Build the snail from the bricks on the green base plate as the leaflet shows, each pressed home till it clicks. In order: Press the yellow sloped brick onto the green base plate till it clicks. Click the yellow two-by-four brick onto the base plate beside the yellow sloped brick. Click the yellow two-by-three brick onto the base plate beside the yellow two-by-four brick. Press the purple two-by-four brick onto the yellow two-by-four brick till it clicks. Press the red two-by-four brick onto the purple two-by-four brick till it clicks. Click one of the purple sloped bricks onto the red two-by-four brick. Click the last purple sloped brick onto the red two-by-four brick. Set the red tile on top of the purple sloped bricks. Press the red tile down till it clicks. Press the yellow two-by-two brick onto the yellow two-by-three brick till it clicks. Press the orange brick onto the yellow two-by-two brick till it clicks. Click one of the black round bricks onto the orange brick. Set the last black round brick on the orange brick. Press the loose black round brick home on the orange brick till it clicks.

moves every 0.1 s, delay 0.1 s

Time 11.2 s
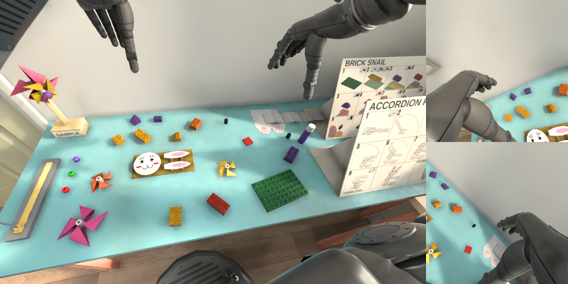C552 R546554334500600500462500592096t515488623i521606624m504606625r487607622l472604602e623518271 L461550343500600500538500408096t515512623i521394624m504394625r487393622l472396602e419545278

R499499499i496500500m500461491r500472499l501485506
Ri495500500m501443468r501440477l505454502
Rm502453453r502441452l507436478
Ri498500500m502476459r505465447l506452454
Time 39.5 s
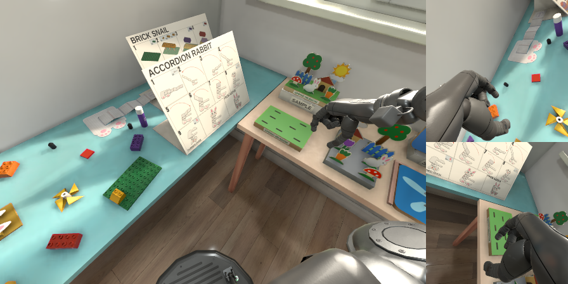C551 R581589325500600500461500592028t515517624i515576625m506544574r490540566l479539560e621508239 L380588301500600500520500402028t515483624i515423625m506457574r490460566l478461560e370562205

L452522475500503500500
L452522475500503500500
L451522475500503500500
L452522475500503500500
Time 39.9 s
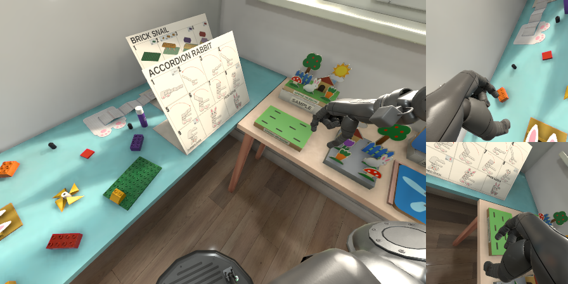C551 R581589325500600500461500592028t515517624i515576625m506544574r490540566l479539560e621508239 L361598291500600500516500401028t515483624i515423625m506457574r490460566l478461560e371561192

L452522475500503500500
L452523475500503501500
L452524476500503501500
L453525476500503500500
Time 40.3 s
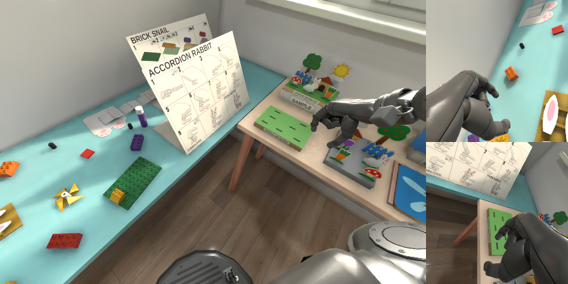C551 R581589325500600500461500592028t515517624i515576625m506544574r490540566l479539560e621508239 L341607281500600500512500401028t515483624i515423625m506457574r490460566l478461560e373561186

L455526477500503500500
L460526480500503501500
L471523486500503501500e498506511
L482519491
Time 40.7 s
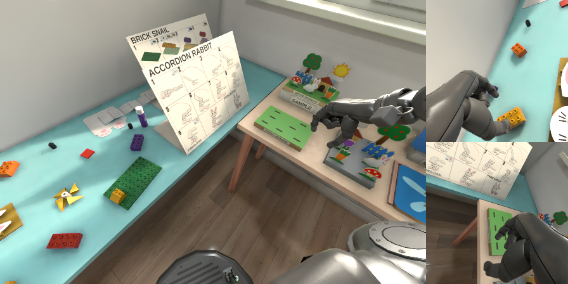C551 R581589325500600500461500592028t515517624i515576625m506544574r490540566l479539560e621508239 L324618272501600501508501400028t515483624i515423625m506457574r490460566l478461560e372563188

L493510497
hold
hold
hold
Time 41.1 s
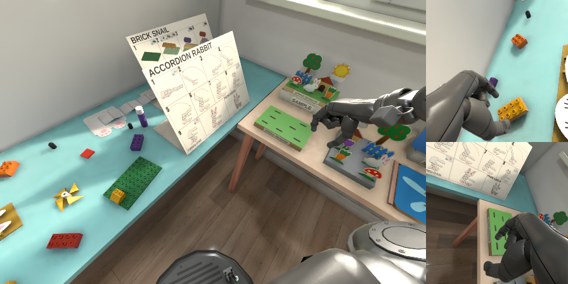C551 R581589325500600500461500592028t515517624i515576625m506544574r490540566l479539560e621508239 L321622270500600501507501400028t515483624i515423625m506457574r490460566l478461560e372564190

L500499500
L501502501
L502508502499500500500
L503515502
L502518502
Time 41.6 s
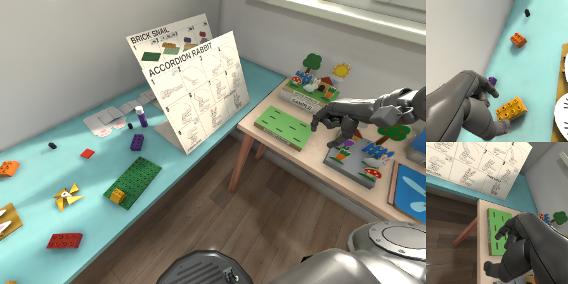C551 R581589325500600500461500592028t515517624i515576625m506544574r490540566l479539560e621508239 L321624270500600500507500400028t515483624i515423625m506457574r490460566l478461560e372565190

L502518501
L501516501
L501512500
hold
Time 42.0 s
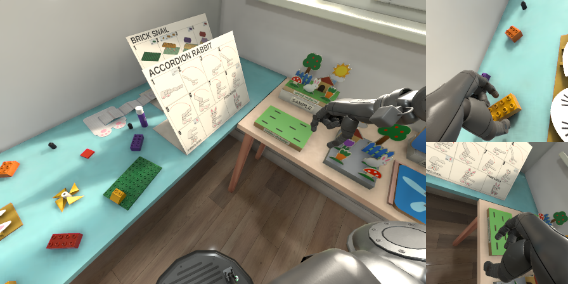C551 R581589325500600500461500592028t515517624i515576625m506544574r490540566l479539560e621508239 L322631271500600500507500400028t515483624i515423625m506457574r490460566l478461560e372567191

hold
L500499501
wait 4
L501499501
L501498501
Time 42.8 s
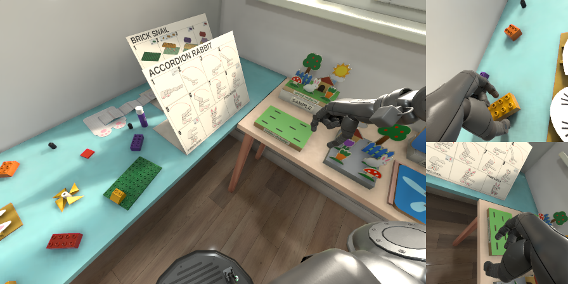C551 R581589325500600500461500592028t515517624i515576625m506544574r490540566l479539560e621508239 L322632271500600500507500400028t515483624i515423625m506457574r490460566l478461560e372568192

hold
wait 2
Lt499497500i500502500
Lt499495500i500505500
Lt500495500
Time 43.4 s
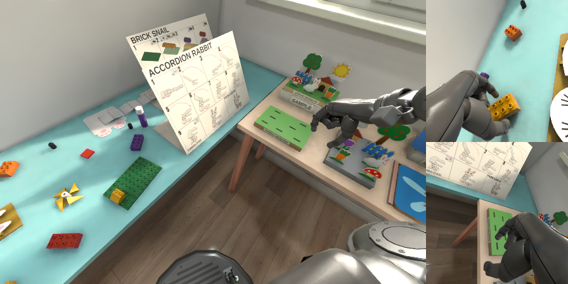C551 R581589325500600500461500592028t515517624i515576625m506544574r490540566l479539560e621508239 L322632271500600500507500400028t515483624i515424625m506457574r490460566l478461560e372567192

Lt500496500i500504500
Lt500497500i500504500
Lt500497500i500504500
Lt500497500i500504500
Lt500496500i500504500
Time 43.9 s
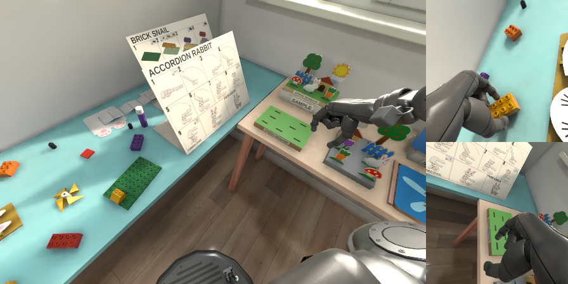C551 R581589325500600500461500592028t515517624i515576625m506544574r490540566l479539560e621508239 L322632271500600500507500400018t515476624i515430625m506457574r490460566l478461560e372567192

Lt500499500i500502500
Lt501495499i501506499m500500499r500500499
Lt501489497i502512497m500500497r500500497l501500497
Lt501483495i502517495
L501498501t501484496m500500497r500500497
L502489501t501484496i502517495m500500497r500500497l501499497
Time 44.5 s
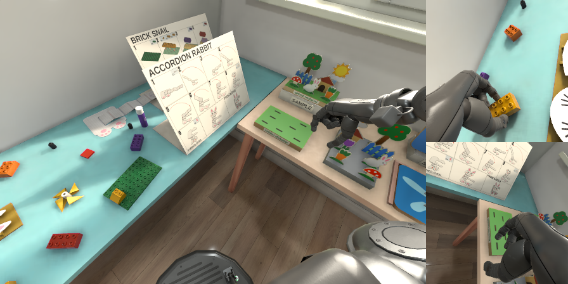C551 R581589325500600500461500592028t515517624i515576625m506544574r490540566l479539560e621508239 L322632271500600500507500400015t515474624i516432625m506456572r490460564l479461557e372567192

L505479502500499501500m500500497
L521475507500495501500m500500497r500500497
L539478512500491500500m500500497r500500497l500500498
L553484516500488500500
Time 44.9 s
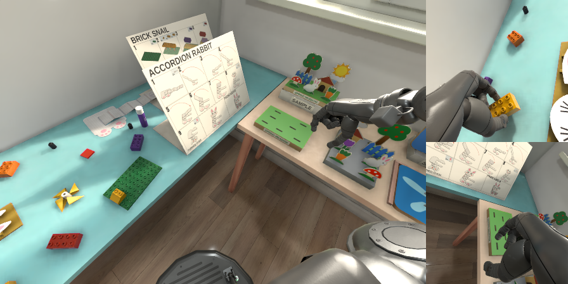C551 R581589325500600500461500592028t515517624i515576625m506544574r490540566l479539560e621508239 L325625272500600500510500400015t515474624i516433625m506456569r490460561l479460555e373564188

L557489518500487500500m500500497r500499497l500500498
L559494519500486499500
L559496519500486499500
L558497519500486499500m500499498r499499499l500499499
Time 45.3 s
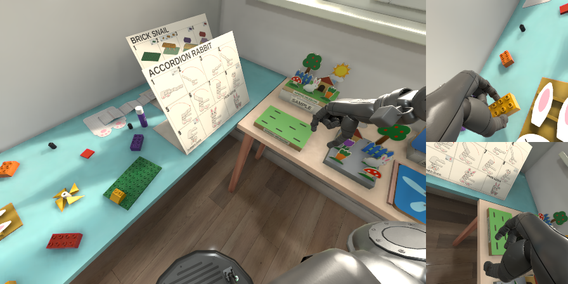C551 R581589325500600500461500592028t515517624i515576625m506544574r490540566l479539560e621508239 L347621278499600499527500404015t515474624i516433625m506456565r490459557l479460552e374560182

L558497519500486499500
L558497519500486499500
L558497518500486500500r500498499l500499499e495514528
L558497519500486500500e495517537
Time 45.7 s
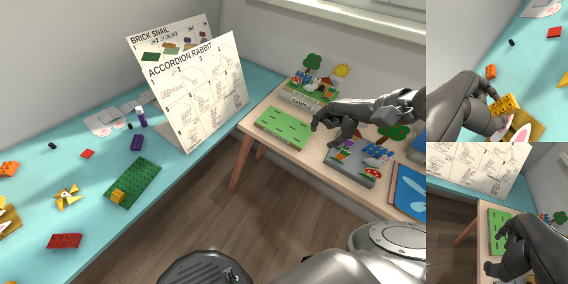C551 R581589325500600500461500592028t515517624i515576625m506544574r490540566l479539560e621508239 L370620286500600499544499410015t515474624i516433625m506455563r490459557l478459552e373563186

L557497519500486500500e497521545
L557498519500486500500e500525553
L557497518500486500500e506527561
L557497518500486500500e512526567
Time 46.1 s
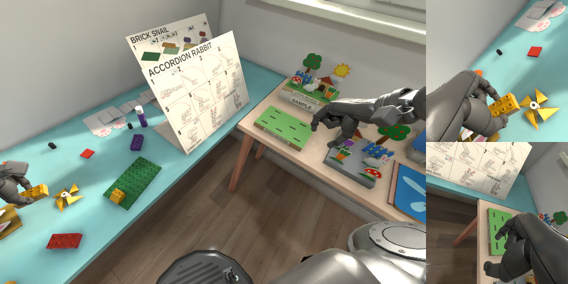C551 R581589325500600500461500592028t515517624i515576625m506544574r490540566l479539560e621508239 L394619293500600500561500421015t515474624i516433625m506455563r490457556l478458551e371571203

L557497518500486500500e519523571
L558498518499486500500e526520574
L557499517499486499500e530508572
L554500516499487499500e532495568
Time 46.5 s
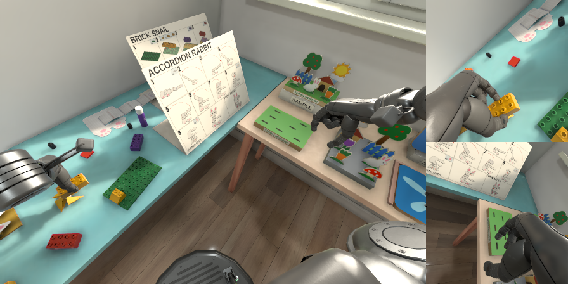C551 R581589325500600500461500592028t515517624i515576625m506544574r490540566l479539560e620508239 L417618300500600500575500434015t515474624i516433625m506455563r490457556l478458551e378580230

L549501515500488500500e532484561
L541503513500490500500e529479550
L533504510500492500500e525478539
L524509507500493500500e521485527
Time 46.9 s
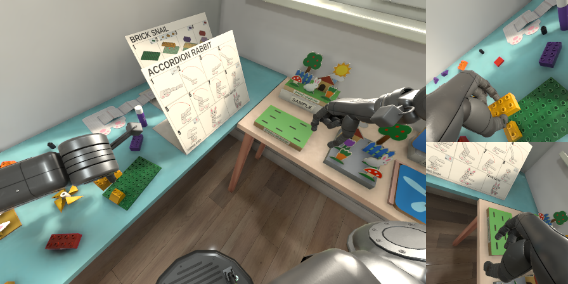C552 R581589325500600500461500592028t515517624i515576625m506544574r490540566l479539560e620508238 L437618306500600500585500447015t515474624i516433625m506455563r490457556l478458551e390576255

L518514505500495500500e518492519
L511519503e511494512
L504520500500499499500e505494506
L500513500e501496502
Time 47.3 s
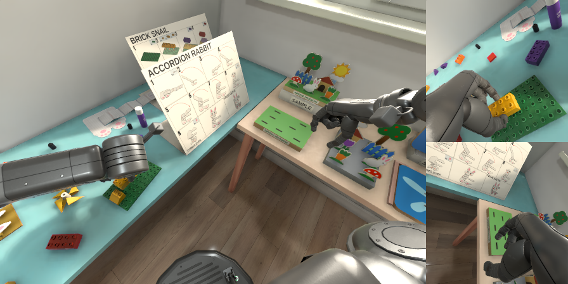C551 R581589325500600500461500592028t515517624i515576625m506544574r490540566l479539560e620507239 L445624309499600500589501454015t515474624i516433625m506455563r490457556l478458551e397572264

hold
L499500499
hold
hold
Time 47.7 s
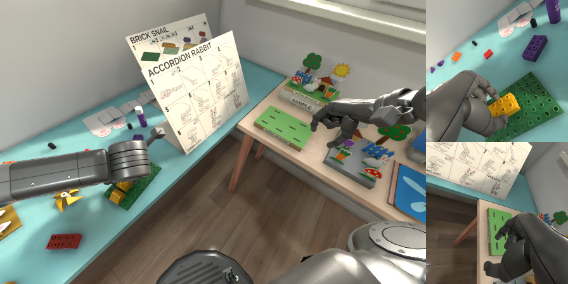C551 R581589325500600500461500592028t515517624i515576625m506544574r490540566l479539560e620507239 L445627309500600500589500454015t515474624i516433625m506455563r490457556l478458551e397570264

hold
Lt503484496
L499499499
hold
hold
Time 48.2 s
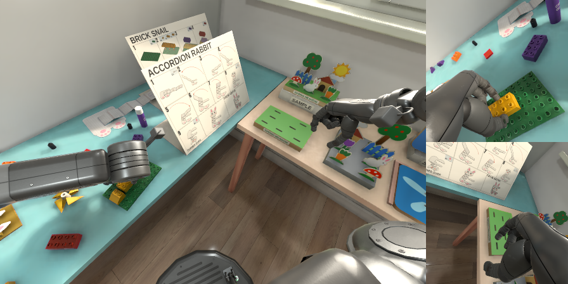C551 R581589325500600500461500592028t515517624i515576625m506544574r490540566l479539560e620508239 L445627309500600500589500454015t516474624i516433625m506455563r490457556l478458551e397571264

L499500499
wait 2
L499501497500501500500t500484496e499497500
L498503495500502500500e498494500
L498503496e498492500
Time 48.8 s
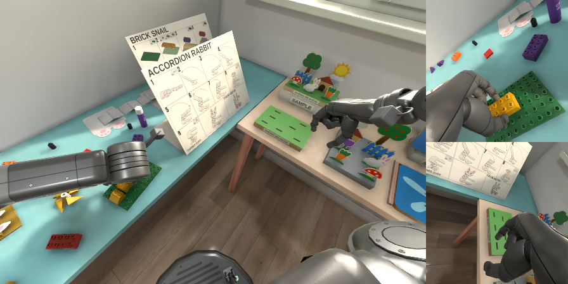C551 R581589325500600500461500592028t515517624i515576625m506544574r490540566l479539560e620508239 L445628308500600500589500454015t516474624i516433625m506455563r490457556l478458551e397570264

L498503498e500492501
L499503499e501492502
L499503499e502494503
Le501496502
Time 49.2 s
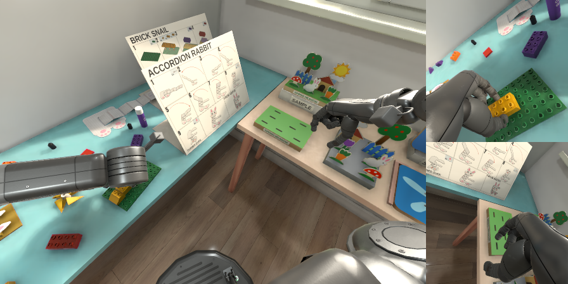C551 R581589325500600500461500592028t515517624i515576625m506544574r490540566l479539560e620508239 L445629307500600500588500453015t515474624i515433625m506455563r490457556l478458551e396567264

hold
hold
L500504499t503474491i504526491r500500501l500500501e502499502
L500507499t504463484i506536483e503497503
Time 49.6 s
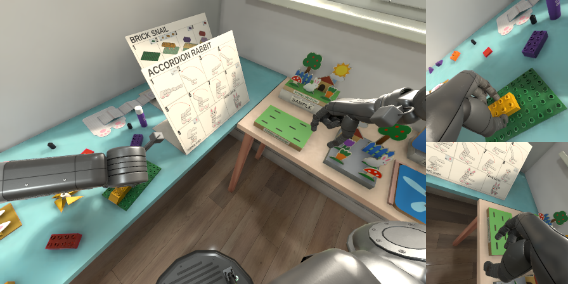C552 R581589325500600500461500592028t515517624i515576625m506544574r490540566l479539560e620508239 L445629307500600500588500453015t515474624i515433625m506455563r490457556l478458551e396566264

L500509499t504462483i506537482e503496503
L500510499r500500499l501500500e503497503
L500513499e503501503
L499513499e503504502
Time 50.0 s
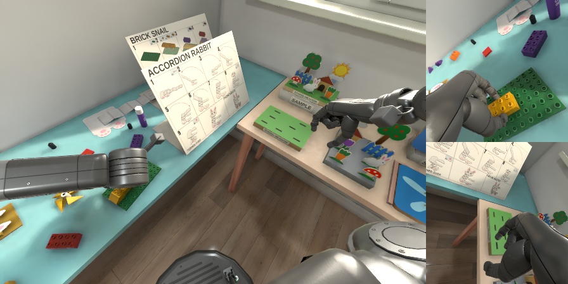C551 R581589325500600500461500592028t515517624i515576625m506544574r490540566l479539560e620508239 L445630308500600501588501453013t515472623i516433625m506455563r490457557l478458552e397563266

L500512499e502507501
L499513499
hold
L499512499
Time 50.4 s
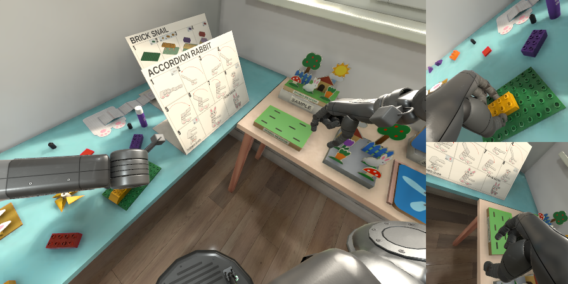C551 R581589325500600500461500592028t515517624i515576625m506544574r490540566l479539560e620508240 L445631308499600501588501453013t515472623i515433625m506455563r490457556l478458551e397563266

L499506499
L498501499
L499501500
L499501500
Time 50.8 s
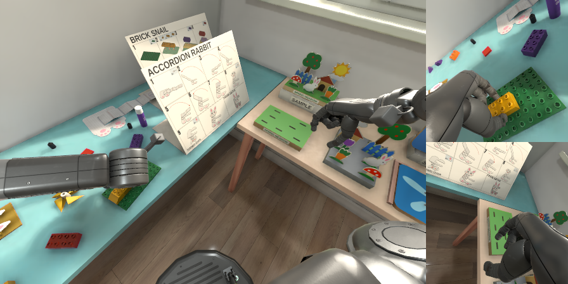C551 R581589325500600500461500592028t515517624i515576625m506544574r490540566l479539560e620508239 L445630308500600500588501453014t515472623i516433625m506455563r490457556l478458551e397563266

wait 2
L499501499t502480494i503520494
L499500499t500499500i500501500
Lt500501500i500499500
L499499500t500501500i500499500
